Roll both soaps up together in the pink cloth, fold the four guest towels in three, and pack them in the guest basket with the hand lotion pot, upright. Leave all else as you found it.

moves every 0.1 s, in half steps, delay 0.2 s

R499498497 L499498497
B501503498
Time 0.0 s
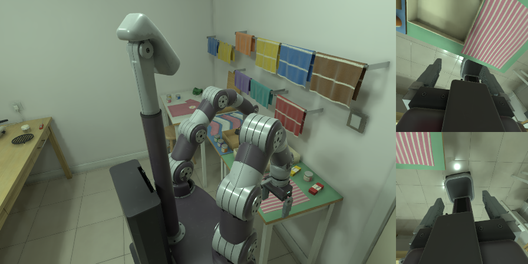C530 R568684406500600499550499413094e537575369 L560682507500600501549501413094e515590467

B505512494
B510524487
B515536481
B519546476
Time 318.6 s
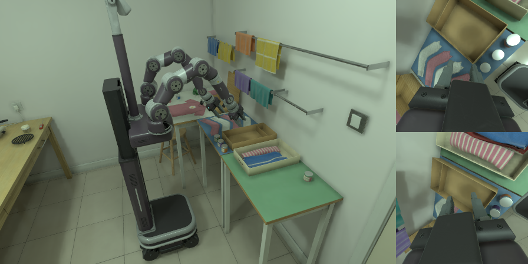C530 R564682579546586523444548432043e499579547 L535682616557582503439545435041e468575612

R502464505520510480503 L518464510517514477500
R504464506520510480500 L518462510518514475500
R505462504520508478500 L519462511520514474504
R505462504520508478500 L520464509519512476500
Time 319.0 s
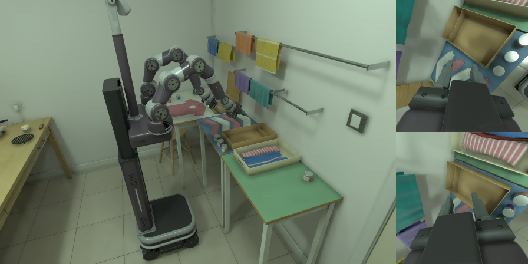C530 R565675581560574531447565445046e495575545 L539675619571570505441563449044e465573612

R505462504522508479504 L520462509519510476500
R507462505523506477500 L520462509520510474500
R507460505523506477500 L520462509520508474504
R508460506523506477500 L522460510520508474500
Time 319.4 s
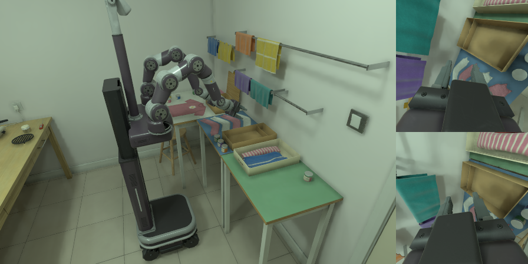C530 R566666582573556538457582462050e492573544 L544666621584553508452581467048e464574613

R509458504524504476504 L522458510518506473500
R509458504522504475500 L524456510517504470500
R509458504520504474500 L525456509517502470504
R511456505521502472500 L526456509516502470500
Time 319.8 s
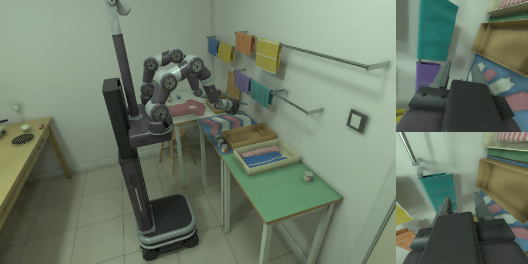C530 R568659583582539543469592476054e492574544 L548659623592537510465591479052e464575614

R513454506519502471504 L526454509514502469500
R515452505519502471500 L529452508512500468500
R517452505517500470503 L529452508510498467505
R519452506517500470500 L531452509510498467500
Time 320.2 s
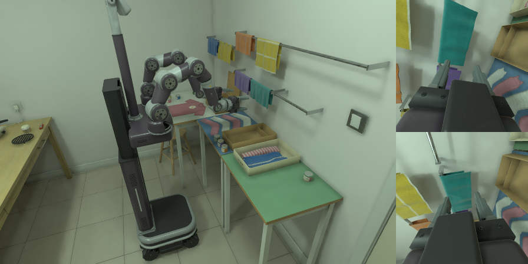C530 R571649584588515545488599490058e493577545 L554649625598515511486599490056e466579614

R522452505517500470500 L531452509510500467500
R524452506517500470500 L531450509510500467500
R525452507517502470504 L531450509508498466504
R527450508516502470500 L531450509508498466500
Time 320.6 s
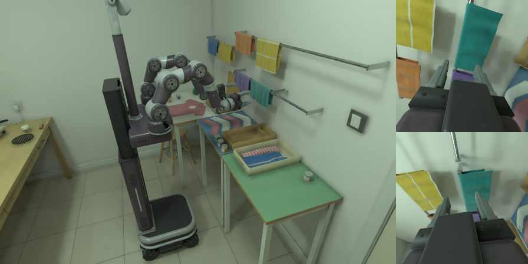C530 R576639586589491545509600503061e496582545 L562639627599491512510599498061e470584615

R529448508516502470500 L533450510507498468500
R531448509516500470500 L538448512506498467500
R535448511516500470500 L542448514506496467500
R541448511516502470500 L546448514504498467500
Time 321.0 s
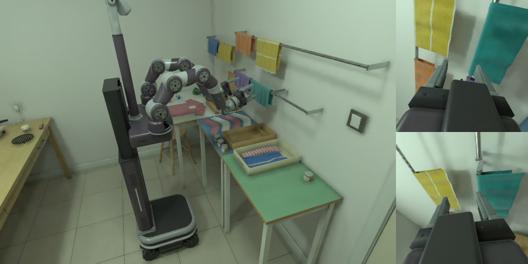C530 R583629588584467542530594515065e500588547 L569629629594467512533594504065e475591617

R545448513516502470500 L548448515504498467500
R546452514512502473500 L546452516504498471500
R545458513510502478500 L542458514504498476500
R535470511506500485500 L533470510503500484500
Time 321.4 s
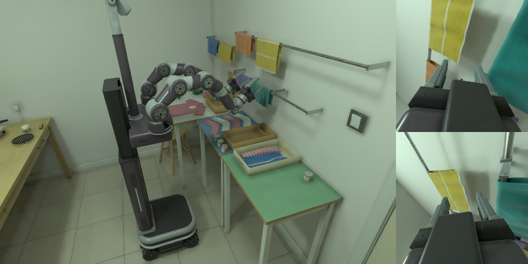C530 R594617591574442536552582525065e507601550 L581617633581443512557582508065e483604618

R523480508504500491500 L524482506502500490500
R511490505 L510490502
R502496501
hold
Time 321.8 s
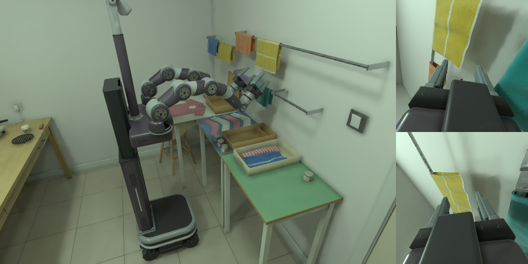C530 R600613593569435533558576528065e510607551 L587613635575435511564576510065e487611619

hold
L498498499
hold
hold
hold
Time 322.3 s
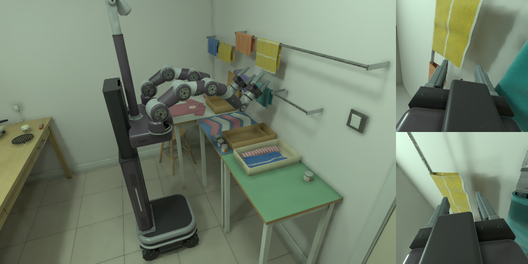C530 R600613593569436533558577527065e510607551 L587613635576436511564577510065e487610619

hold
L496496498
R499500497 L497496497
L497498497
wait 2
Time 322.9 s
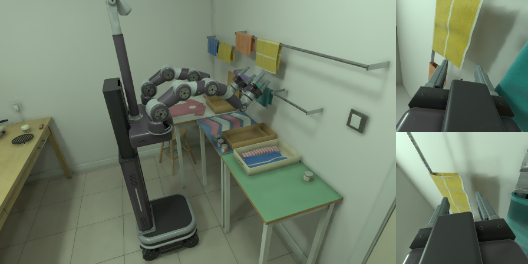C530 R600613593569436533558577527065e510607550 L587613635576436511564577510065e487610619

hold
R508486501 L506488501
R518478504 L518478504
R524474504500502500500 L522472505
R524474504 L522474505
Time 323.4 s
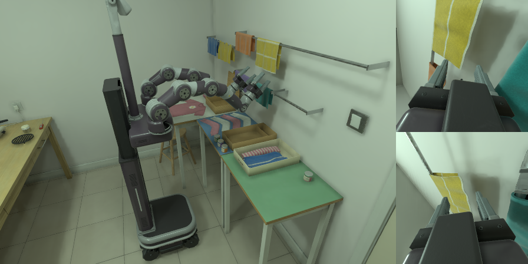C530 R602611593569435533558576527065e511608550 L588611635576436511564577510065e488611619

R523476503 L522472505
R523474503502502501500 L521472503498498499500
R523474503 L521474503
R521476503499500502495 L520478504499500502495
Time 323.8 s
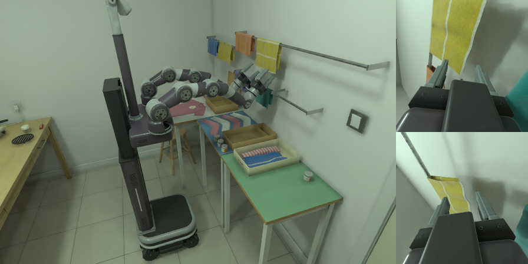C530 R607606594569435532559576527065e512610551 L594606636576435512564576510065e489612620

R513484501499500502500 L512484503
R504492500500500500495 L502492501500500500495
L498496499
R498496499500500500495 L498496499500500500495
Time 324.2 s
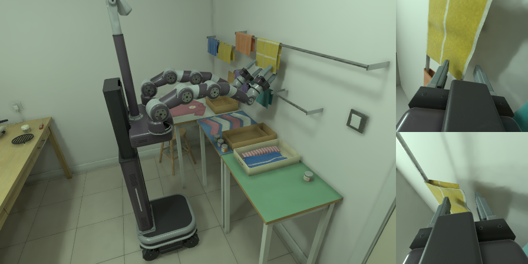C530 R612603595570436532558577527060e513611551 L598602637576436512564577509060e490613620

hold
R496498498500500500495 L496498498500500500495
hold
R496498498500500500495 L496498498500500500495
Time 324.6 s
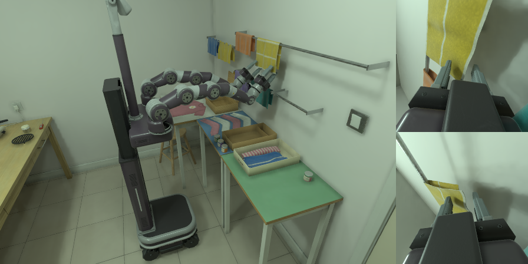C530 R612602595570436532558576527049e513612551 L598602637576436512564577510050e490614620

hold
R496496498500500500495 L496496500500500500495
hold
R496498498500500500495 L496496498500500500495
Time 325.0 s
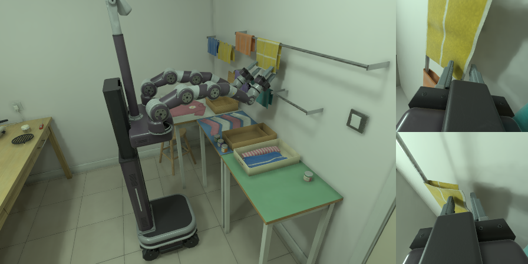C530 R612603595570436532558577527039e513612551 L598602637576436512563577509040e490614620

L496498498
R496498500500500500495 L496498498500500500495
hold
R496496498500500500495 L496498500501500498495
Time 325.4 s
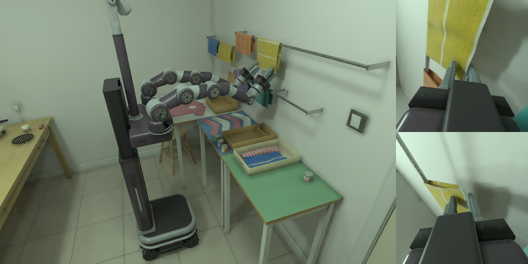C530 R612603595570436532558577527024e513612551 L598602637576436512563577509025e490614620

hold
R496498498500500500495 L496498498500500500495
L496496498
R496498498500500500495 L496496498500500500495
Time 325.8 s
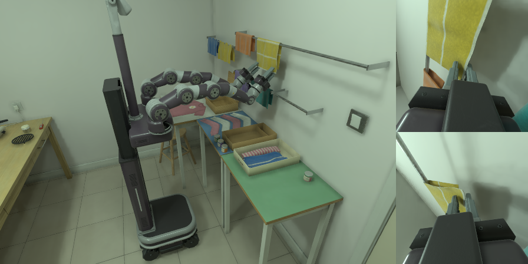C530 R612602595570436532558577527019e513612551 L598602637575435512564576510020e491614620

hold
R496498498501502498497 L496498498500500500497
hold
R496498500500500500497 L496498500500500500497
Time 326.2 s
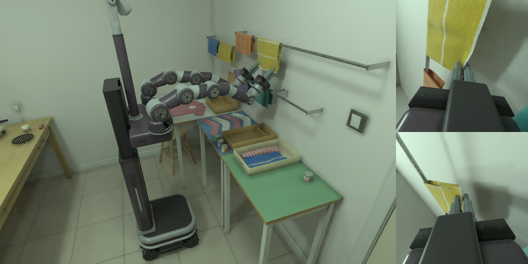C530 R612603595570436532558577527009e513612551 L598602637576436512564577510010e490614620

hold
R496496498
R496496498500500500505
hold
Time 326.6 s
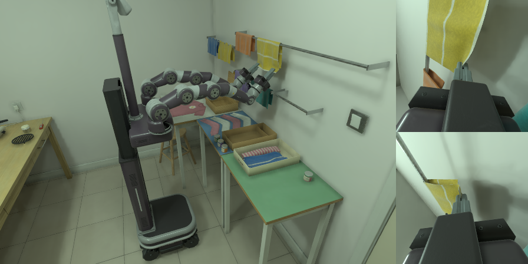C530 R612603595570436531558577527002e513612551 L598602637576436512564577510002e490614620

L496498498500500500505
R496498498
L496496498
hold
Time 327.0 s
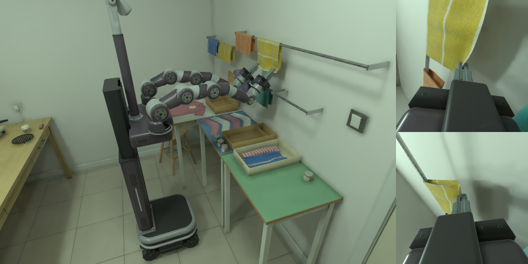C530 R612602595570436531558577527002e513612551 L598602637576436512563577510002e490614620

hold
hold
hold
hold
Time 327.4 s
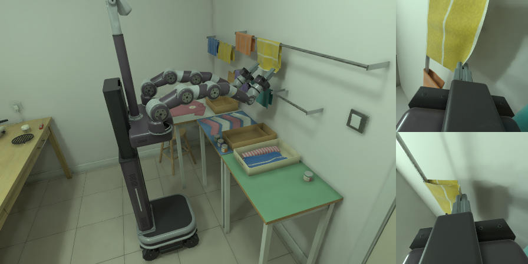C530 R612603595570436531558577527002e513612551 L598602637576436512563577510002e490614620

R485500495499500502500 L485500495501500503500
R470502493498500505500 L473504492499500506500
R453502488495498511500 L457506488499502513500
R442506483493498516500 L444508484499502517500
R436508481489500519500 L438508482497502521500
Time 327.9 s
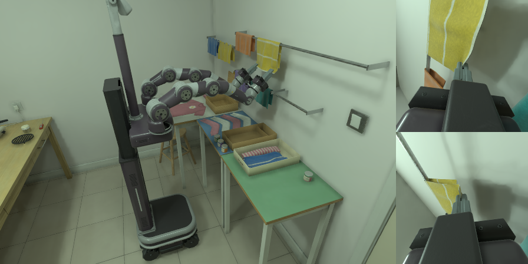C530 R609604594572438532556579526002e512607551 L595603636578439512561579509002e489609619

R436510483489500519500 L440510482497502523500
R439510484490498522500 L442512483497502523500
R442512483490498524500 L442512483498502525500
R440512482489498526500 L440512482497502527500
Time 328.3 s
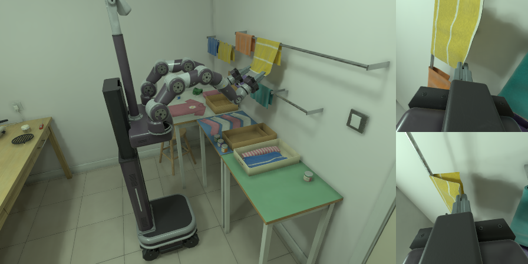C530 R595606590580452537544588520002e503589547 L582606632587452512548588507002e480593618

R438512482487498525500 L438512482496502529500
R438510482487498525500 L438510482496502529500
R442510483489498526500 L441512481496502529500
R444514484488498527500 L443512481496502529500
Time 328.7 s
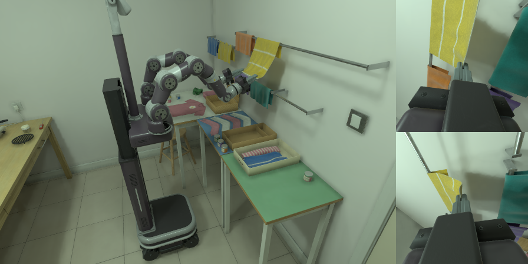C530 R583609586586470541527595513002e493575543 L570609629595470512530595504002e468579615

R444514484486498527500 L444514484498502530500
R444512484486498527500 L444512484498502530500
R444512484486498527500 L444512482496502529500
R444514484486496527500 L444514482496502529500
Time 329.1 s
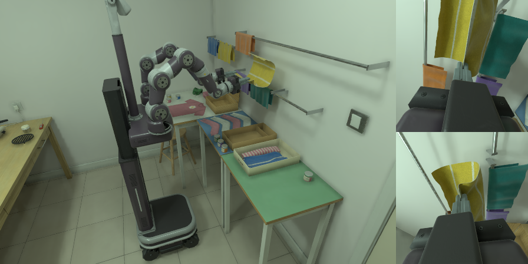C530 R571612583589491544508600504002e481564538 L558612625599491511509600502002e456567613

R444514484486496527500 L444514484498502530500
R446516485486498527500 L446514485497502531500
R447514486486498527500 L448514484497502531500
R449516486486498527500 L448516484498504530500
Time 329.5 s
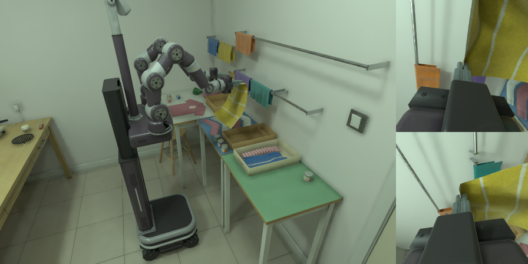C530 R558615579588514546487599493002e467554531 L545615621599514510486599499002e440558611

R448516484486498527500 L448516484498504530500
R448518484486498527500 L448518484497502531500
R446520485486496527500 L446520483497502531500
R446524485486496527500 L444522484498504530500
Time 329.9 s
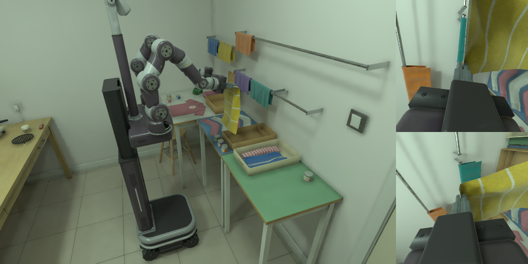C530 R547619576583535544469594483002e456550526 L534619618593535507465594498002e429553609

R444526484486496527500 L444526484498504530500
R444530484486496527500 L444530482498504530500
R444534482484496526500 L444534482498504530500
R448536484485496524500 L448536484499504528500
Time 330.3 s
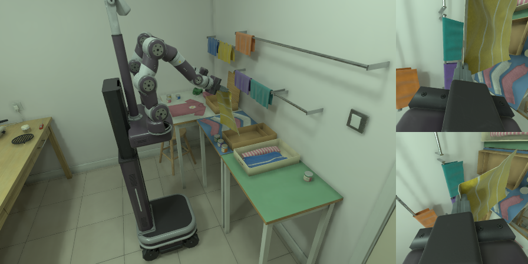C530 R537624573575551543455586475002e450548523 L524624615586551505449586498002e422550609

R455534487489498519500 L456534485498504523500
R468528493492498514500 L467528490499502517500
R478520495494498508500 L479520493500502511500
R488510497 L489512495
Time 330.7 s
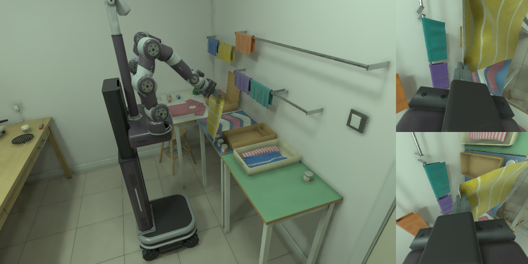C530 R527631570565566539444576466002e445547520 L514631612575566502434575499002e418548609

R496504498499500502500
hold
hold
hold
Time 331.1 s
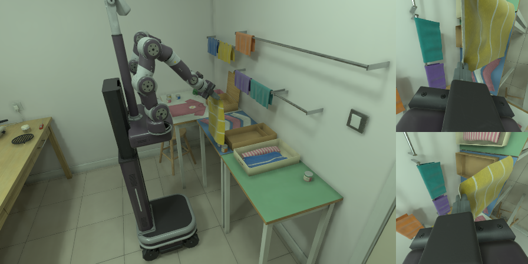C530 R525633569563568538442573465002e445547520 L512633611573568502432573499002e418548609

hold
L500500500
R502500501 L502500501
hold
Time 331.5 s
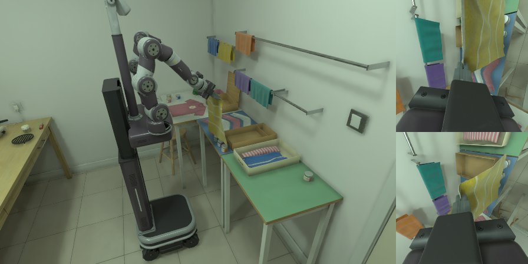C530 R525633569563568538442573465002e445547520 L512633611573568502432573499002e418548609

hold
hold
R498498499
hold
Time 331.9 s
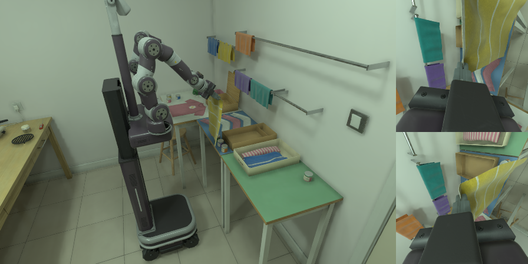C530 R525633569563568538442573465002e446547520 L513633611573568502432573499002e418548609

hold
B500499500
B500493500
B500485500
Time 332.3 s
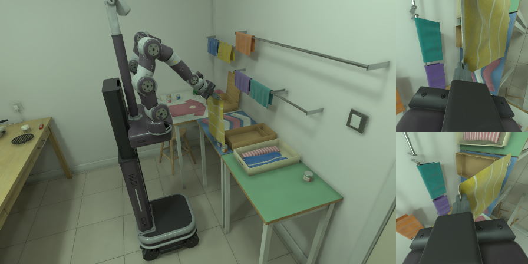C530 R525633569563568538442573465002e446547520 L513633611573568502432573499002e418548608

B500477500
B500469500
B500461500
B500454500
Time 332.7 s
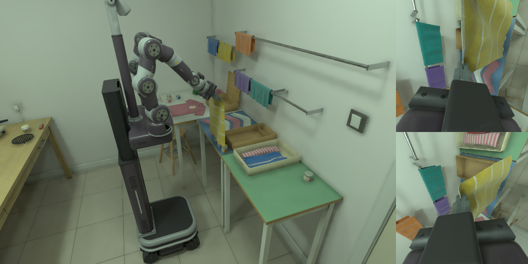C530 R527633563563568538442573465002e447547515 L515633605573568501432573499002e420548603

B501448501
B501442501
B500438500
B500433500
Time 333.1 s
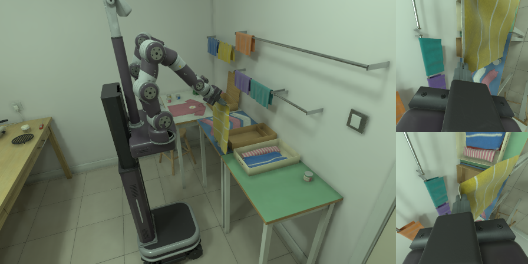C530 R533633544563568538442573465002e453547497 L521633585573568502432573499002e426548585

B500430500
B500428501
B500428501
B501428500
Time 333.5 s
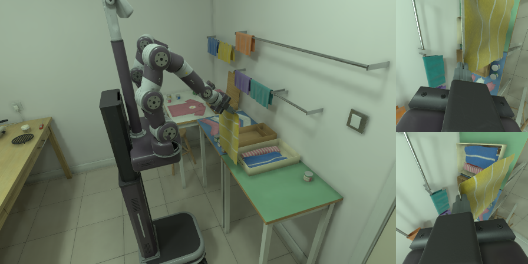C530 R542633516563568538442573465002e461547470 L529633558573568502432573499002e434548558

B501429500
B500431500
B500433501
B500438501
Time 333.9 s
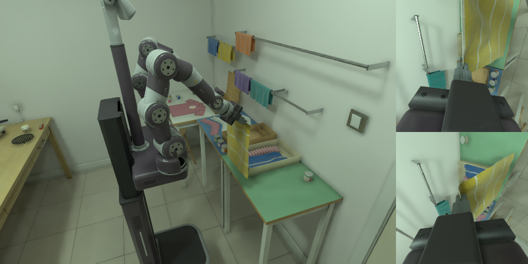C530 R552633487563568538442573465002e471547441 L539633528573568502432573499002e443548529

B500444500
B500449500
B501455500
B501462500
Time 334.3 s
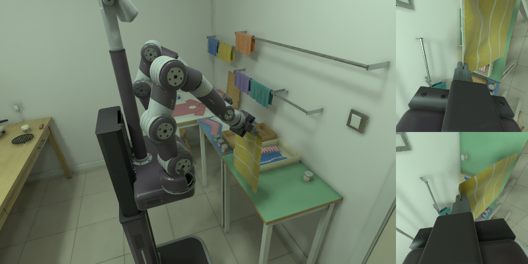C530 R559633462563568538442573465002e479547416 L546633503573568502432573499002e451548504

B500470500
B500478500
B500486500
hold
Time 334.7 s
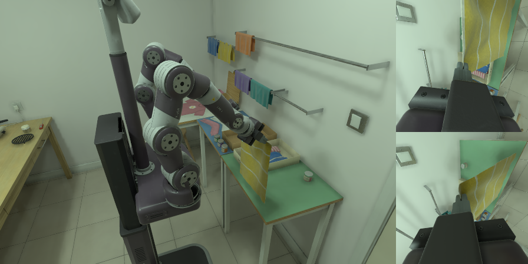C530 R564633447562568538442573465002e484547400 L551633489573568502432573499002e456548488

hold
hold
B500500500
hold
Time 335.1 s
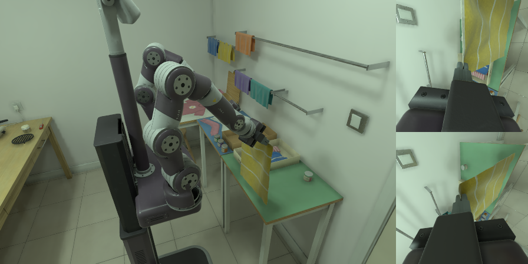C530 R565633446563568538442573464002e485547396 L552633487573568502432573498002e457548484

hold
hold
hold
hold
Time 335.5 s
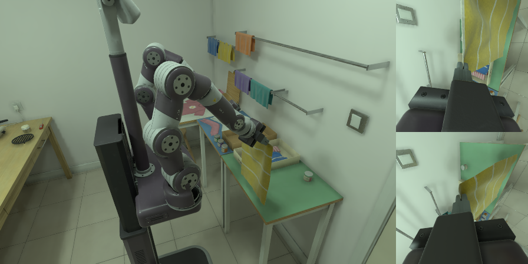C530 R565633446563568538442573465002e485547396 L552633487573568502432573499002e457548484

hold
hold
hold
hold
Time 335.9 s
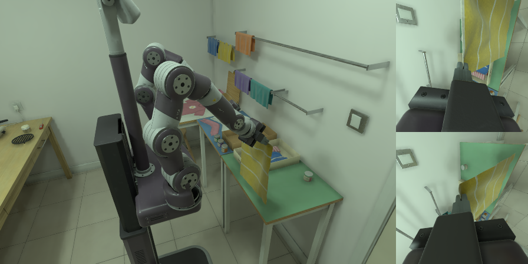C530 R565633446563568538442573464002e485547396 L552633487573568502432573498002e457548484

hold
hold
hold
hold
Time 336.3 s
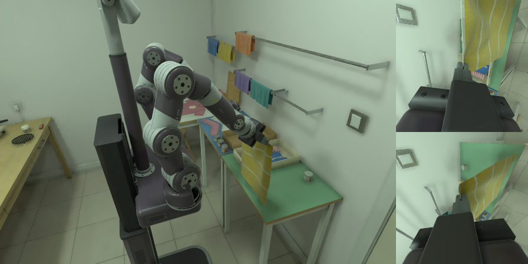C530 R565633446563568538442573464002e485547396 L552633487573568502432573499002e457548484

hold
hold
hold
hold
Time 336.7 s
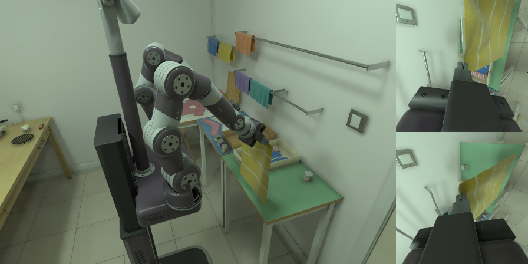C530 R565633446563568538442573464002e485547396 L552633487573568502432573499002e457548484

hold
hold
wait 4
R489510500500498500500 L489510500
R477522497499496502500e507496505 L479522497499500502500e504496500
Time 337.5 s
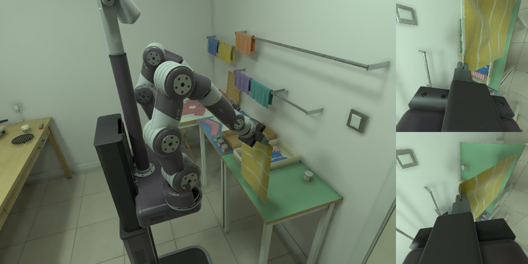C530 R565633446563568538442573464002e485547396 L552633487573568502432573499002e457548484

R469540495498496504500e517496512 L471538496498500504500
R469554495497496503500 L469554497500500504500
R475564498496496505500e515506511 L475566498499500506500e552500501
R485566500498496505500 L483566499499500506500e567504501
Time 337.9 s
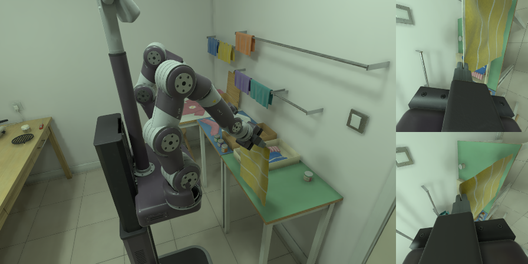C530 R561638445561569539442572463002e486546397 L548638487573569502431573498002e459548484

R494570499498498505500e564516543 L494568499499500506500e538506499
R500570500497500507500e545504531 L502568501501500507500e574528502
R505570502496500505500e569528546 L505570504e558510502
R510570502496500505500 L507570503500498504500e584536502
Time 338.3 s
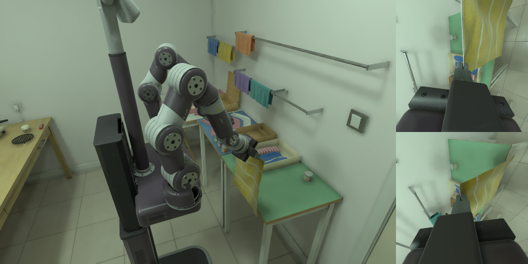C530 R557652445558572539441570460002e495550403 L544652486569572501428569498002e470551485

R512568503496502505500e573536547 L509568504499498506500
R514566502498502505500e556546536 L514566504499498506500e579542504
R514568502498502505500 L514566504499498506500
R516564503496502505500 L515564505499498506500
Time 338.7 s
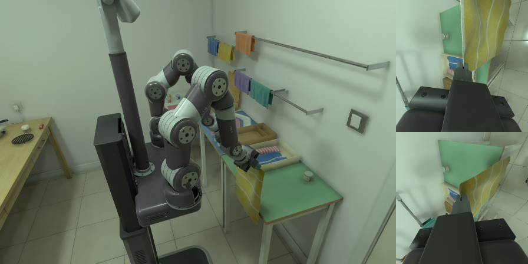C530 R559667446555575536437566458002e510557414 L546667487566575502425566497002e487558485

R519564506496502505500 L519564506501498507500
R523562508495502507500 L523562508501498507500
R531556509495502507500 L531558509500498509500
R539550511497502507500 L537552510499498508500
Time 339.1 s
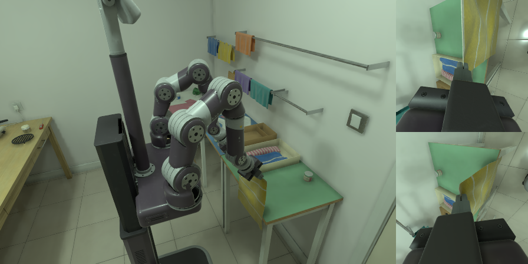C530 R564684447552579533434561457002e524571422 L551684489561579503421561496002e504571486

R545546513497504507500 L543546512499496508500
R546542514495504507500 L546542514500496509500
R548540515494504508500 L548540515500496509500
R550538515494504508500 L550536515499498508500
